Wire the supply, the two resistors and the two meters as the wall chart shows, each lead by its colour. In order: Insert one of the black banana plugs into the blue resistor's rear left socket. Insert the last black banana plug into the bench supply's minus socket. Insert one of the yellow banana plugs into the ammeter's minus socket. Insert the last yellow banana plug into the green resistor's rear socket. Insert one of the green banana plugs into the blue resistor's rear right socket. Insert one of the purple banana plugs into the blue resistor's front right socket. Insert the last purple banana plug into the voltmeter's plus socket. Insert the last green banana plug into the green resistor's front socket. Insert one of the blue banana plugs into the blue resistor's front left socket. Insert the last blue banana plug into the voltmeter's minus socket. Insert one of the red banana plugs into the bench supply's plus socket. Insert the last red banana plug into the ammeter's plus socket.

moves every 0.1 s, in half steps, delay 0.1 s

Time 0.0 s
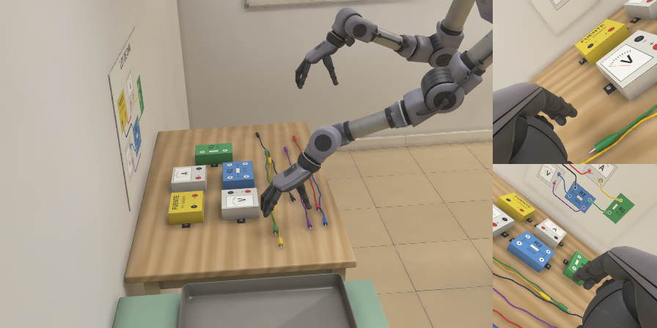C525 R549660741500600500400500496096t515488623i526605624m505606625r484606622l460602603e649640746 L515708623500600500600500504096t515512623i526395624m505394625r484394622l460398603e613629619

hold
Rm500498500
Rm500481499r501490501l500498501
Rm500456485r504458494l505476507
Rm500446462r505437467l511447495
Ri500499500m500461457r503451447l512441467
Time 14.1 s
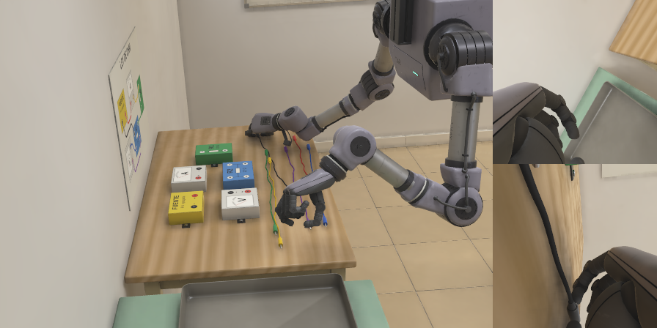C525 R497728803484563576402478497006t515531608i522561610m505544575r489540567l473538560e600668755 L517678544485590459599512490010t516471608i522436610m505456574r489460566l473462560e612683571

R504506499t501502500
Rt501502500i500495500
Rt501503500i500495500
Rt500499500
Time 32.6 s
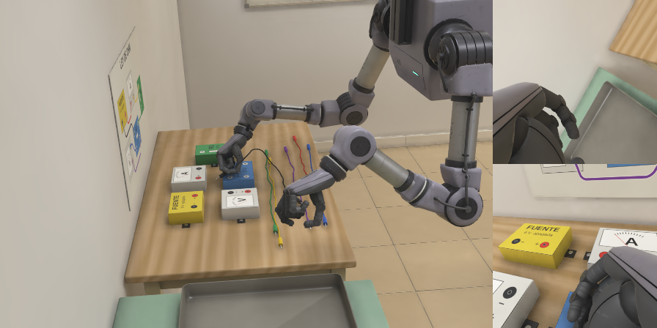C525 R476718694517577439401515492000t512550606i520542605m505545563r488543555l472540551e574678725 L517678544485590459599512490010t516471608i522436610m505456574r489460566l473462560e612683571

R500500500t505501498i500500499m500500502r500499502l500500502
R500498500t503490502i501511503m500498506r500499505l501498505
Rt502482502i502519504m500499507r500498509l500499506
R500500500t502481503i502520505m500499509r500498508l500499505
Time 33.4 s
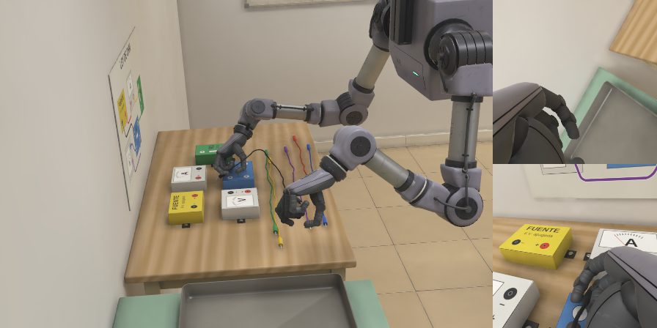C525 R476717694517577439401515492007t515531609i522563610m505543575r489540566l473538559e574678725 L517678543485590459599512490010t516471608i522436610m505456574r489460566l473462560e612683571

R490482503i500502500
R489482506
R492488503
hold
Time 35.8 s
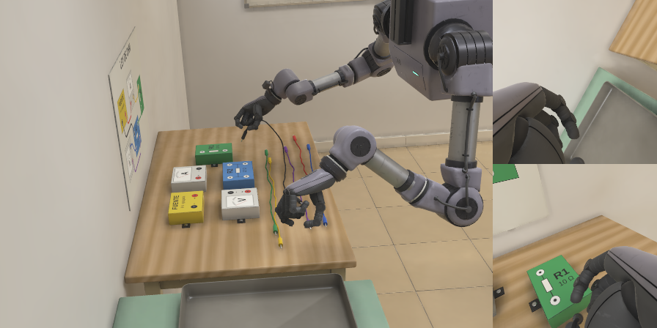C525 R487702754461577449433514573010t515528609i522564610m505543575r489540566l473538560e603652771 L517678544485590459599512490010t516471608i522436610m505456574r489460566l473462560e612683570

R523520589500546500500
R521532583500544500500
R519542571500540500500
R516546551500530500500
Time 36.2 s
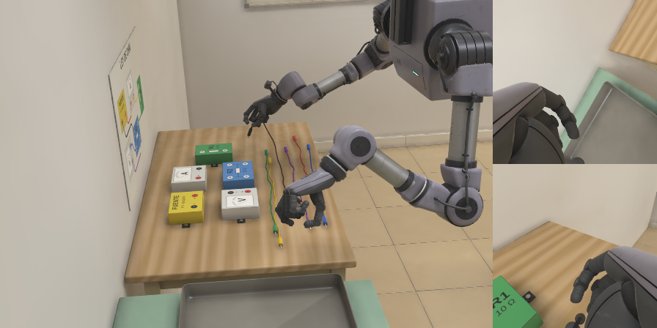C525 R491708773447577464459514590010t515528609i522564610m505543575r489540566l473538560e606647774 L517678544485590459599512490010t516471608i522436610m505456574r489460566l473462560e612683571

R512546531500520500500
R508546517
R506548505
R507544490
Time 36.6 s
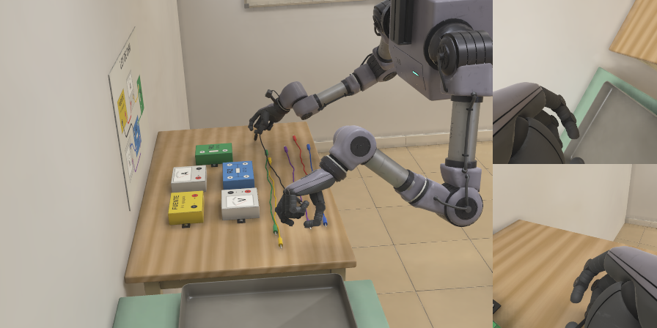C525 R493717779443577471470514594010t515528609i522564610m505543575r489540566l473538560e607656768 L517678543485590459599512490010t516471608i522436610m505456574r489460566l473462560e612683571

R509542478
R506536472
R506532472i500501500
R508516484505500491500t500496500i500504500
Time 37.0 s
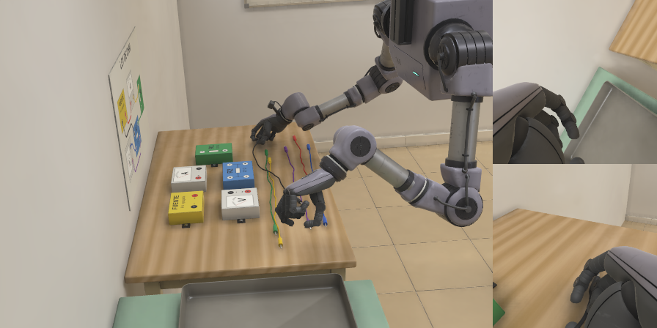C525 R495726774443577471470514594010t515528609i522564610m505543575r489540566l473538560e608664760 L517678543485590459599512490010t516471608i522436610m505456574r489460566l473462560e612683571

R509504498510500480500t500493500i501507500
R509496508517500469500t500491500i501509500
R512494509524500462500
R515494506524500456500
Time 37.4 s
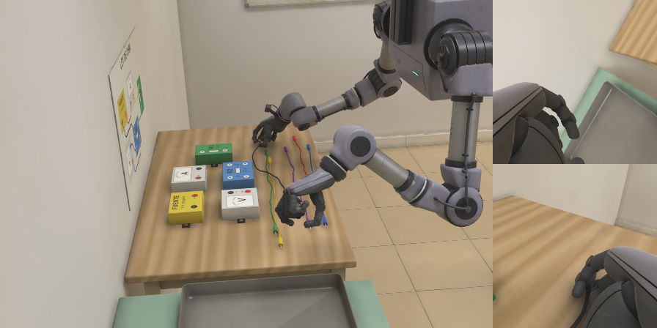C525 R497727775457588479472509596022t515521609i523573610m505543575r489540566l473538560e607666757 L517678544485590459599512490010t516471608i522436610m505456574r489460566l473462560e612683571

R514492505526500455500
R512488509526500452500
R510486507526500452500
R508484504524500456500
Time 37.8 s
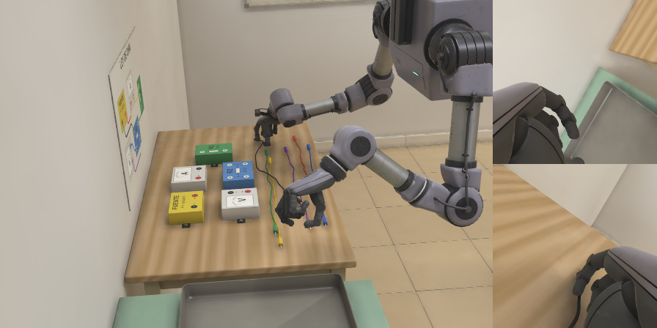C525 R501726777488599496474500596025t515519609i523574610m505543575r489540566l473538560e598671751 L517678543485590459599512490010t516471608i522436610m505456574r489460566l473462560e612683571

R507484502520500464500
R508476504514500476500
R509462505
R509456505502500496500
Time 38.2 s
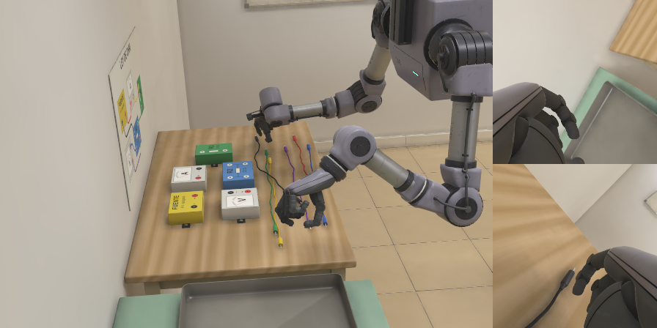C525 R504721778510599509473494596025t515519609i523574610m505543575r489540566l473538560e588674744 L517678543485590459599512490010t516471608i522436610m505456574r489460566l473462560e612683571

R505456504
R500470500
hold
hold
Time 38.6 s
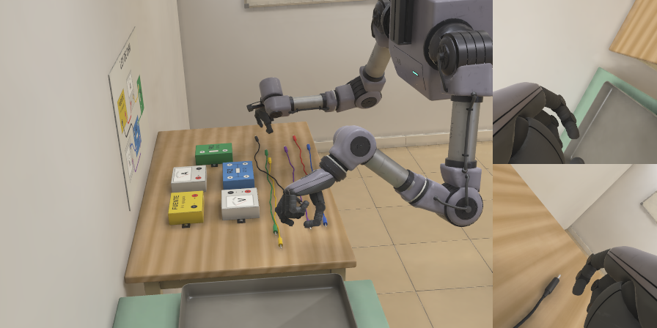C525 R505713778511599509473494596025t515519609i523574610m505543575r489540566l473538560e589672748 L517678544485590459599512490010t516471608i522436610m505456574r489460566l473462560e612683571

hold
R498492501504492499500t500505500i500497500
R498482501508482497500t500506500i499493500
R500478500511470494500i499495500
R500478503514460495500i499495500
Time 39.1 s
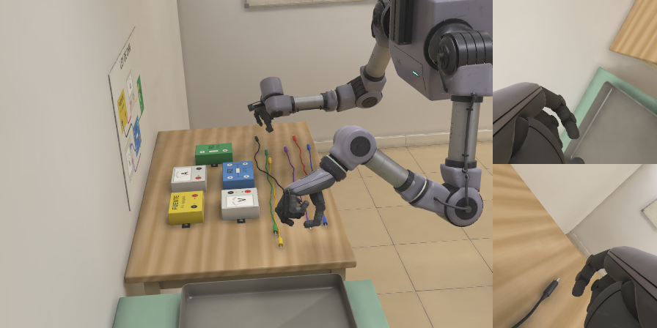C525 R505712779511599513467492594020t515522609i523571610m505543575r489540566l473538560e590672749 L517678543485590459599512490010t516471608i522436610m505456574r489460566l473462560e612683571

R496486508517456492500i499495500
R493496513517454492500t500501500
R489504516517452492500t500502500i500498500
R489510519517452492500t500503500
